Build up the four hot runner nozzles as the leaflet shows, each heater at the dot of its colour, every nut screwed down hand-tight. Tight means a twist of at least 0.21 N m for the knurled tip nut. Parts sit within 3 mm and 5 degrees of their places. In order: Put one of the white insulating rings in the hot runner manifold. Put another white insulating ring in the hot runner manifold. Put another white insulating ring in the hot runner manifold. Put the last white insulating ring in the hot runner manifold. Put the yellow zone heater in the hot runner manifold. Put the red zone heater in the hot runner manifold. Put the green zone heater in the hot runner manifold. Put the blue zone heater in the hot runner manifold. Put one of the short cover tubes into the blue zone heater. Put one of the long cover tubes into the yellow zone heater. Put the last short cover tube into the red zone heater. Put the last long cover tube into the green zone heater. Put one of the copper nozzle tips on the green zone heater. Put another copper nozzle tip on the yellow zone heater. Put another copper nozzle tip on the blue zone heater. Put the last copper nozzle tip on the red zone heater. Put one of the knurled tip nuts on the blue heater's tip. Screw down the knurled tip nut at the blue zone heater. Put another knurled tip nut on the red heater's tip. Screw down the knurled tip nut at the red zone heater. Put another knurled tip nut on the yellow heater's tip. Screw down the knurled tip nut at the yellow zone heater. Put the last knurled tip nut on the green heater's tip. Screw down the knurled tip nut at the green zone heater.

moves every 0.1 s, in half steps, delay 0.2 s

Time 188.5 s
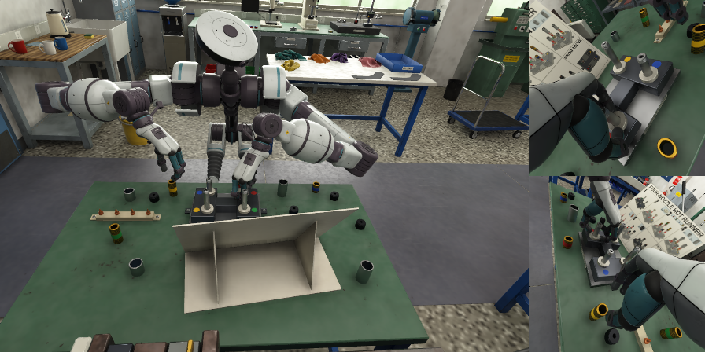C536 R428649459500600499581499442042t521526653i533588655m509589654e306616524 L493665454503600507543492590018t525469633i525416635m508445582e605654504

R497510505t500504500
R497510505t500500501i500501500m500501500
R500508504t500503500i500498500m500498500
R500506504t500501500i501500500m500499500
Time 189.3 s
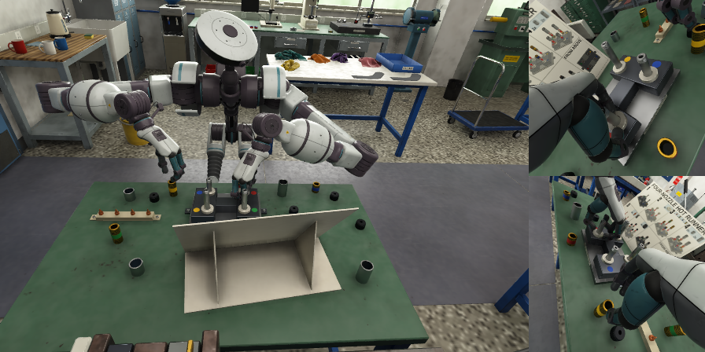C536 R428652462500600499581499442036t522529653i534585655m509586655e305617527 L493665454503600507543492590018t525469633i525416635m508445582e605654504

hold
R500500500500498500500
hold
hold
R500514500 Lt499498499i500503500m500500499
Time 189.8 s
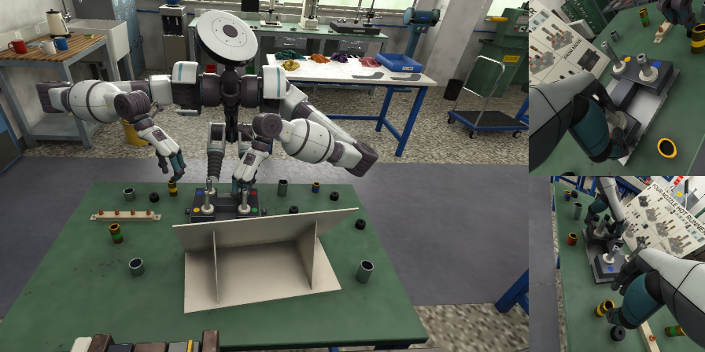C536 R428652462500600499582499442036t522530653i533586655m509586654e305617527 L493665454503600507543492590018t525469633i525416635m508445582e605654504

R500530500 Lt500499500i500501500m500500499
R500540500e500504504 Lt500501500i500500499m500500501
R500540500 L498502499500502500500i500499499m500500501
R500532500 L500502500t500502500
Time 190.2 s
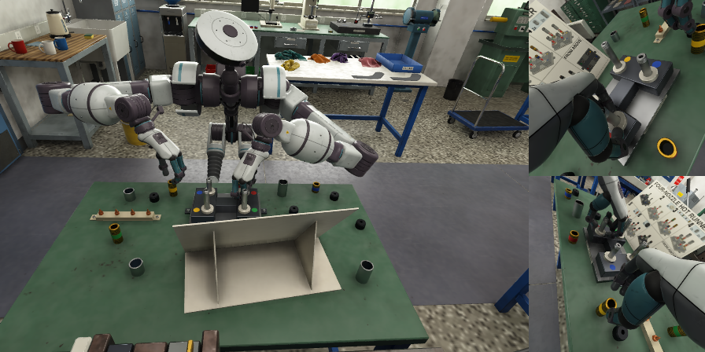C536 R428656462500600499582499442036t522530653i533586655m509586654e305618528 L493665454503600507543492590018t524469633i525415636m508445581e605654504

R500524500 L500500500i500499500
R500512500 L500486500t500504500i499497500
L500466500498498499500t500507501i499492500m500500503
L500440500t500506502i499492502e493462477
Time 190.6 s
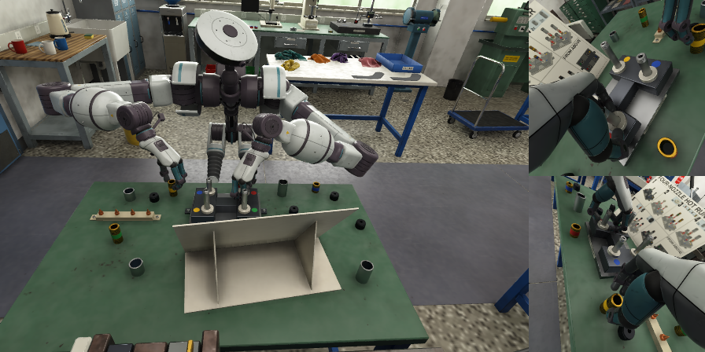C536 R428662462500600499582499442036t522530653i533586655m509586654e305619528 L493665454503600507544492589020t524471633i525414635m508445582e605654504

L499422502i499495502m500500508e491452473
L502422501500506500500m500500507
L503434502500512500500m500500506
L514450504499522502500m500500503
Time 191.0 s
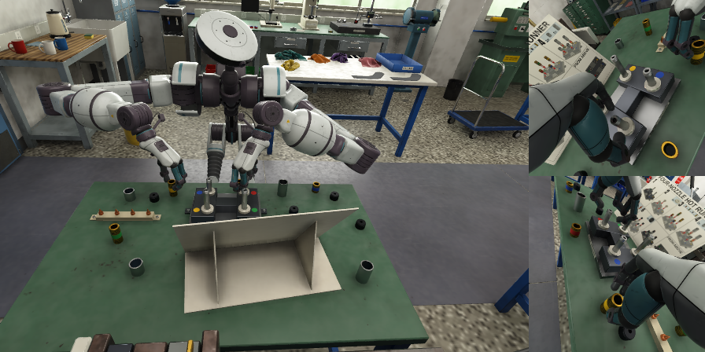C536 R428662462500600499582499442036t522530653i533586655m509586654e305620528 L493652454503600506544493590031t524477635i524406637m508446588e604647500

L522456506498532503500m500500502
L531462510498536503500t499500500
L535466512496536502500
L539468512498536503500
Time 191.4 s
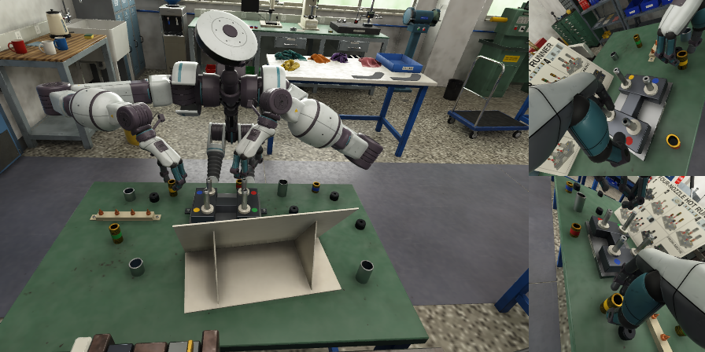C536 R428662462500600499582499442036t522530653i533586655m509586654e304619528 L496642455503600504559495581031t524477635i524406637m508446592e605643500

L539470512498536503500
L540472511498536503500
L539472512498536503500
L536474510501532503500
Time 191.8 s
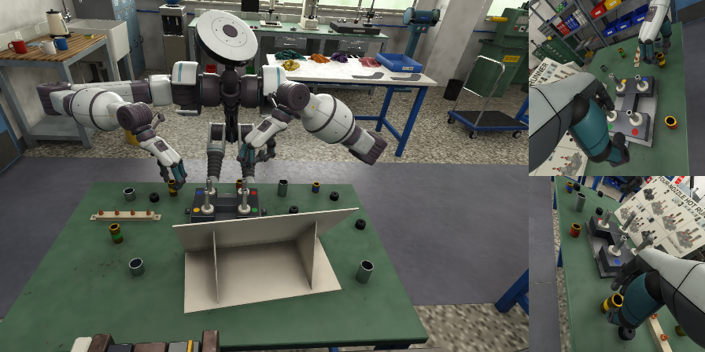C536 R428662462500600499582499442036t522530653i533586655m509586654e304619529 L504635458502600501577498563031t524477635i524406637m508446593e612642507

L530480509501526503500
L520486505502520501500
L514490504502514501500
hold
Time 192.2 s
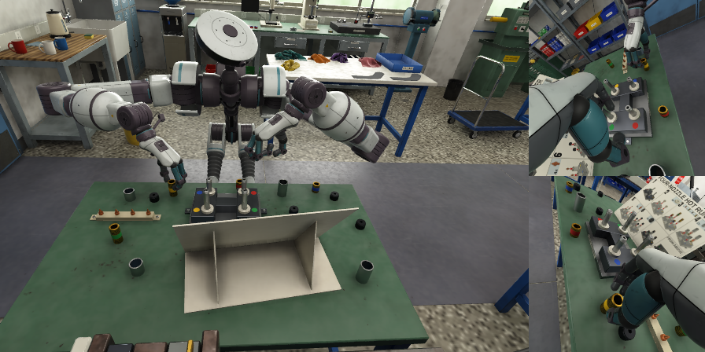C536 R428662462500600499582499442036t522530653i533586655m509586654e304619529 L510631460500600499589501545031t524477635i524406637m508446593e615642512

hold
hold
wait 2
Lt500500501i500499502m500500501
Lt501506509i501491510m499499514
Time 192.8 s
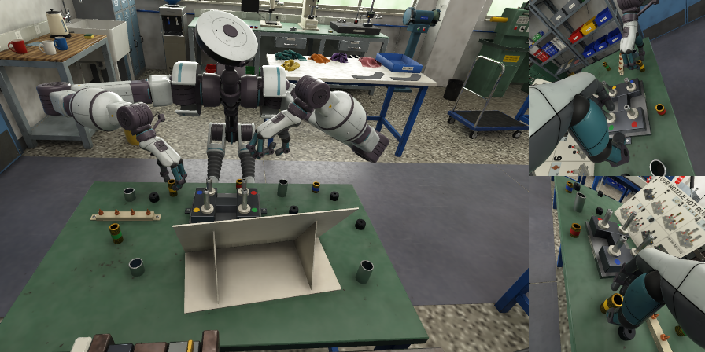C536 R428662462500600499582499442036t522530653i533586655m509586654e304619528 L512630460500600500591500541031t524477635i524406637m508446593e616642512

Lt502519517i502478517m498487538
Lt499530516i506470514m499453556
Lt500527508i506479506m501429545
Lt497517500i507492501m502447522
Lt498508498i505496499m502470502
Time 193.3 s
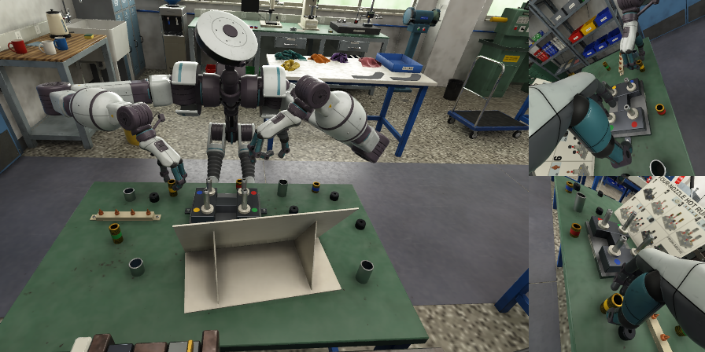C536 R428662462500600499582499442036t522530653i533586655m509586654e304619528 L512630460500600500591500542068t525496652i526382654m507432633e616642512

Lm501487499
hold
hold
Rt500504500i500496500m500497500 L496504502t499497501i500505501m500507500
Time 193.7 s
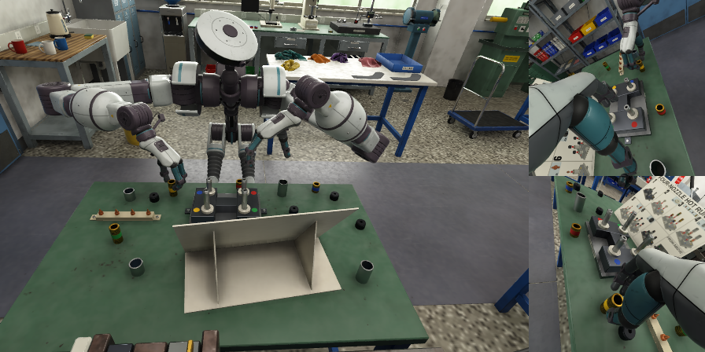C536 R428662462500600499582499442036t522530653i533586655m509586654e304619528 L512630460500600500591500542119t522513652i533371654m509374654e615642512

Rt500507500i500493500m500494500 L491508506t499493501i500509501m500511500
R500500500500502500500t500510500i500490500m500491500 L487512510t500490501i500511500m500512500
Rt500511500i500489500m500489500 L481514512t500488501i500510500m500511500
Rt500498500i500494500m500495500 L476520516t500489501i500510500m500510500e498504499
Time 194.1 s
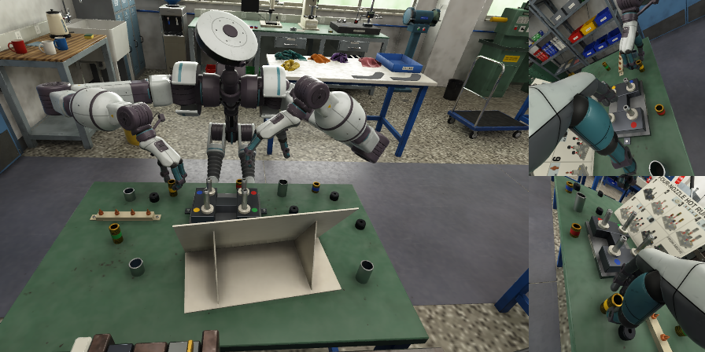C536 R428662462500600499582499442030t522533653i534583655m509584654e304619528 L511630461500600500591500542115t521512652i534376655m509377654e615643512

R500500500500502500500t500503499i500499499m500500499 L471524517t500494499i500510500m500511500
Rt501511496i499498498m500499498 L469528521t500497498i500511500m500511500
R500498500t501519495i499496498m500496498 L462528524t500495499i500511500m500511500
R501484498t501517495i499493498m499493498 L461532525t500492500i500511500m500511500
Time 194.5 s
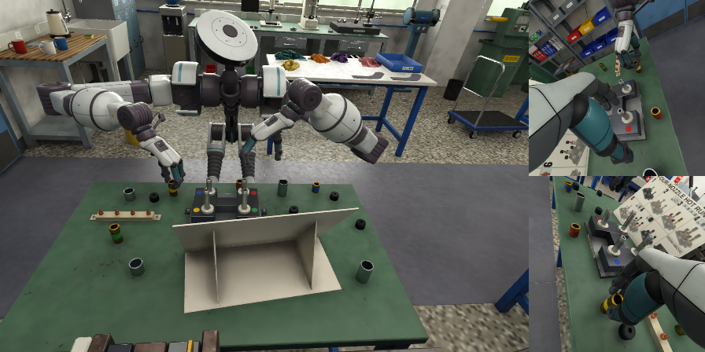C536 R428662462500600499581499441021t522534654i534575655m509577654e304620528 L506634464500600500591500542087t521498654i534389655m509390654e615644512

R505466496500498500500i499491498 L461532525t500490500i500511500m500511500
R517442484500500500500m499492497 L464532525t500489500i500511500m500511500
R533426473500504500500i498491497e527474444 L464532525t500489500i500511500m500506500
R548420459500508500500 L465536523t500489500i500505500m500505500
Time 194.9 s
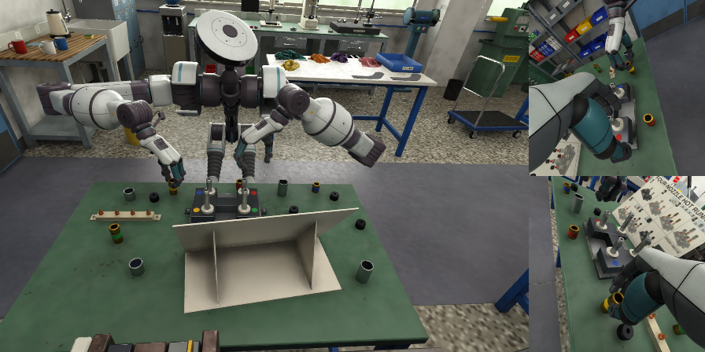C536 R428659462500600499581499441018t522539653i534577655m509578655e305619528 L499640469500600500591500542066t521490653i534403655m509404654e613647510

R558424451500508500500 L466538521t500489500i500504500m500504500
R561428446500508500500 L472538518t500499500i500501500m501500500
R565432444500508500500 L476538516t500498499i500504499m500503499
R567432445500508500500e565460418 L483534513t500499500i500501500m500501500
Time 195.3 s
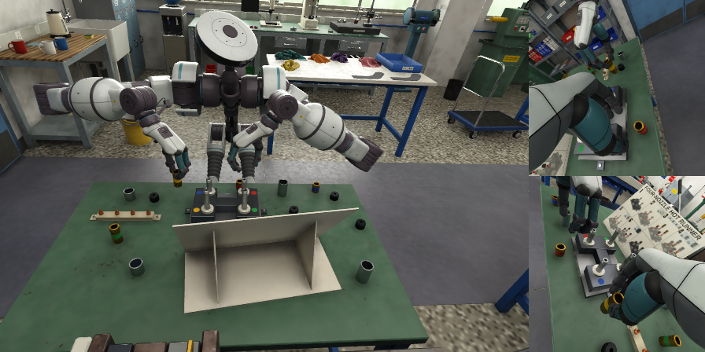C536 R436644454500600499579499438018t521539653i534576655m508578654e312614514 L491648474500600500591500542044t521477653i534413655m509412654e610651508

R568436443499510502500e566456423 L488532509t500495500
R568438443497510501500e569456430 L493528503i500499500
R568448443497508501500 L496526502i500501500m500501500
R560462448498506499500 L499516502t500492499i500504499m500504499
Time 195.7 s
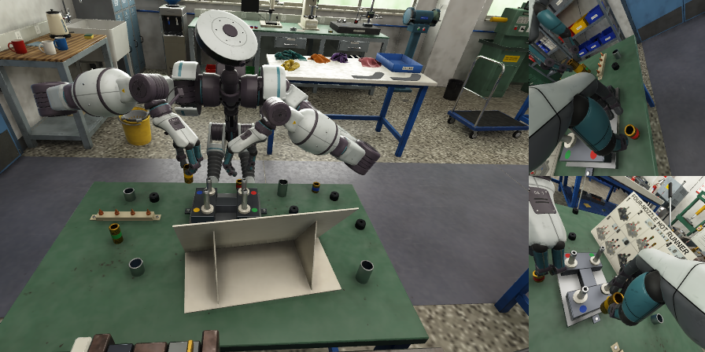C536 R450630443500600500575500433018t521539653i533576655m508578654e325606497 L487655476500600500591500542039t522474653i534415655m509414654e608655508

R550484458500506500500 L499512502t500499500i500499500m501500500
R531506472 Lt500499500m500499500
R516516486498504499500 Lt500502501
R503516495
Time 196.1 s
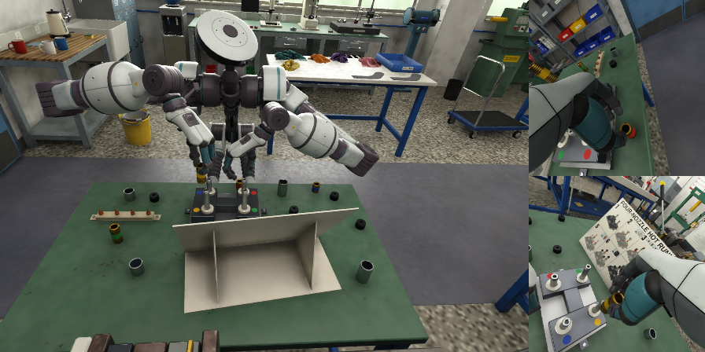C536 R462623433500600500571500430018t521539653i533576655m508578654e338601484 L487659476500600500591500542031t522468653i534417654m509416654e609657509

hold
hold
hold
R502508501 L499514502498500499500
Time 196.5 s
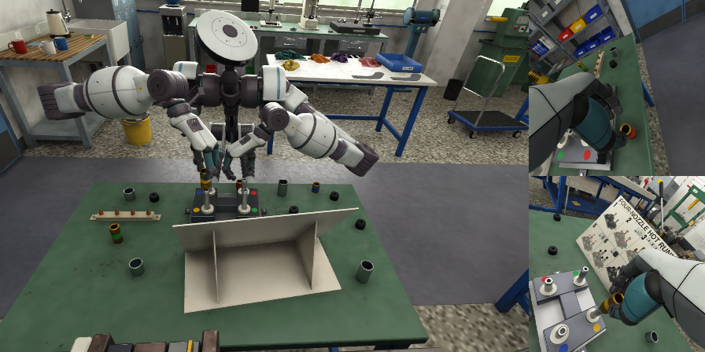C536 R464625430500600500570500429018t521539653i533576655m508578654e340602483 L487659476500600500591500542035t521470654i534414654m509414654e609657510

R503518499 L499530502
R501524498 L499540502
R500522500e493508503 L500540500
R499530502e492508505 L500532500
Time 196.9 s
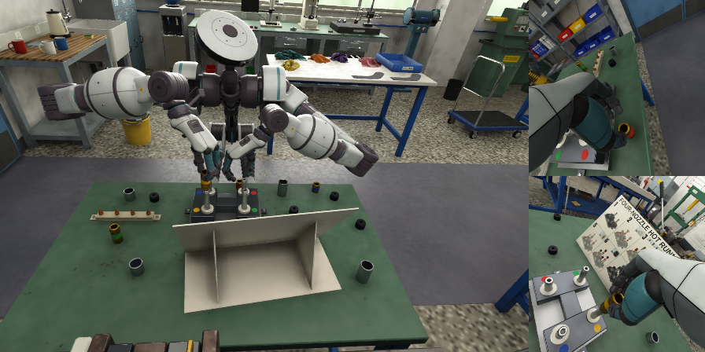C536 R464627430500600500570500429018t521539653i533576655m508578654e340603483 L486662477500600500591500542035t521470654i534414654m509414654e609659511

R499542502e493516503 L500522500
R499554502e491524504 L500510500
R499560502e491526504
R499554502
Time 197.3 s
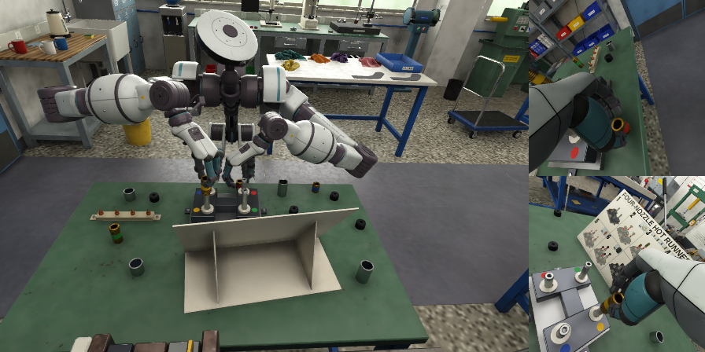C536 R464633430500600500570500429018t521539653i533576655m508578654e338605483 L487668477500600500591500542035t521470654i534414654m509414654e610662513

R499546502
R499532502
R499524502
hold
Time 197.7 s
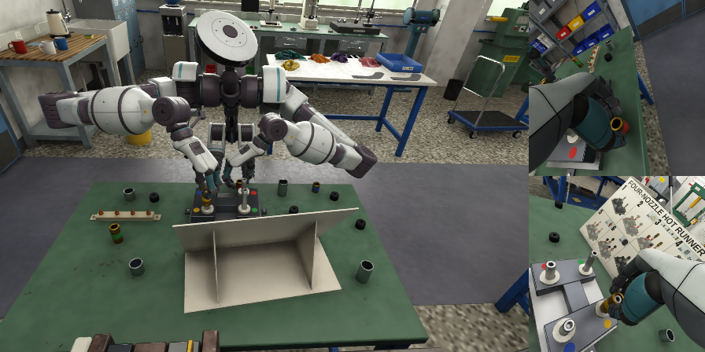C536 R464644431500600500570500429018t521538653i533576654m508577654e337610484 L487669477500600500591500542035t521470654i534414654m509414654e610662514

hold
hold
hold
hold
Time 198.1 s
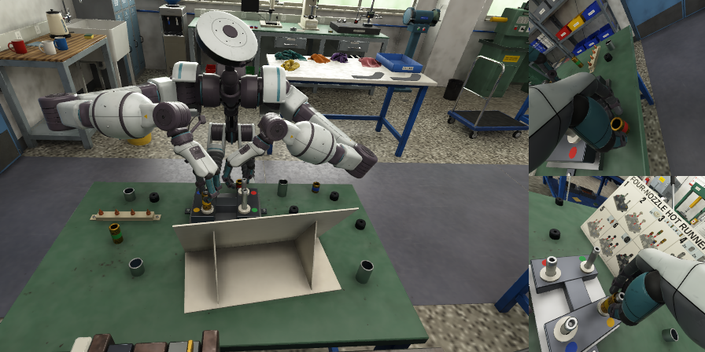C536 R464647431500600499570499429018t521538653i533576654m508577654e337612484 L487669477500600500591500542035t521470654i534414654m509414654e610662514

R500502500t501508498i499496499m500497499 Lt500494499i500503500m500503500
Rt499500500i500499500m500499500 Lt500491499i500506500m500506500
R500502500500502500500t500499500i500501500m500501500 L500500500500498500500t500488499i500509500m500509500
R500498500 Lt500502500i500511500m500511500
R500484500500500500500t500500499i500501500m500501500 L500500500500498500500t500501500i500499500m500499500
R498462499500498500500t500499500i500501500m500501500 Lt501494498i499500499m500500499
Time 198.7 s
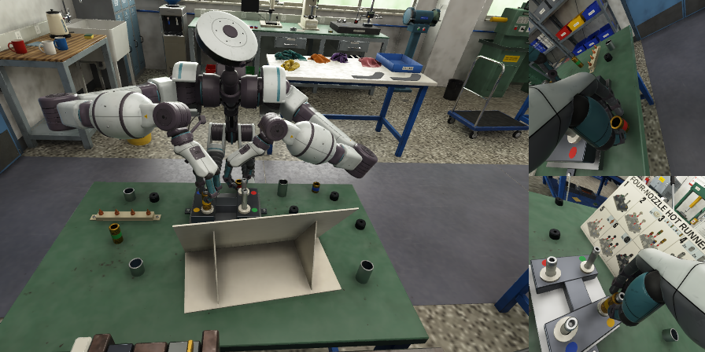C536 R464647431500600499570499428020t521536653i534577655m508578654e337612484 L487669477500600500591500542022t521463653i534419655m509420654e610662514

R494442499t500495500i500506500m500505500e501470503 L500500500500498500500t502484496i499500498m500500498
R485434493t500493500i500509500m500507500 L500498500t501485496i499506498m500505497e503492499
R459452482500504500500t500495500i500507500 L500486500i499509498m500507497
R430476469500506500500m501503500 L500468500500498500500
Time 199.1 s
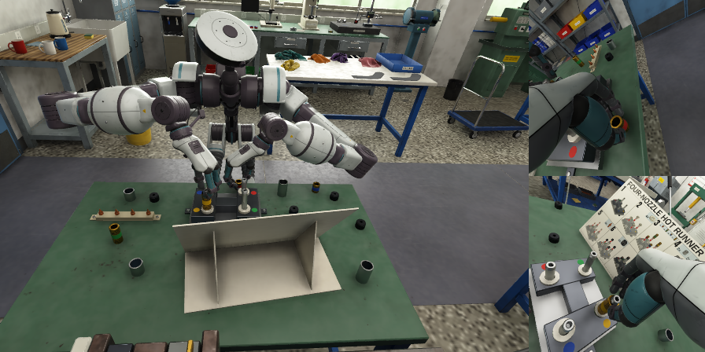C536 R464641431501600499570499429024t521535653i534579655m508580654e337609484 L487669477500600500590500543020t522461652i533420654m509421654e610663514

R406506461500508500500 L498442499500488500500
R397520458500508500500e448520550 L499420494500480500500
R393530456500508500500e449520553 L501406491500472500500
R396534455500508500500e451522552 L503402488500470500500
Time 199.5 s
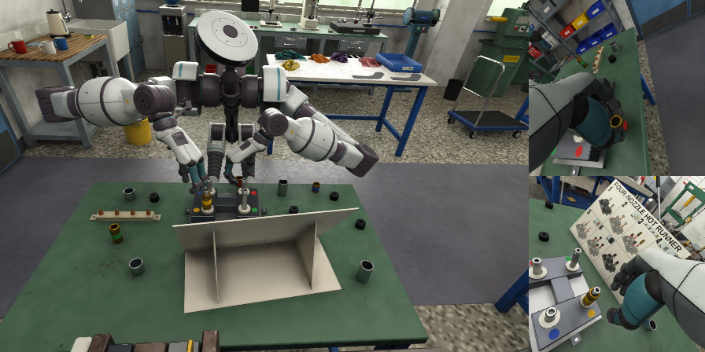C536 R452635425500600499568499426036t521530653i534586655m509586654e331608490 L487663477500600500589500546019t522461652i534421654m509422653e609659511

R396538455500508500500e459524548 L507404476500470500500
R396538455499508502500e462520547 L509412463500472500500
R396536455499508502500e466516545 L514438447501472498500
R400536457500508500500e470516540 L517466438501474498500
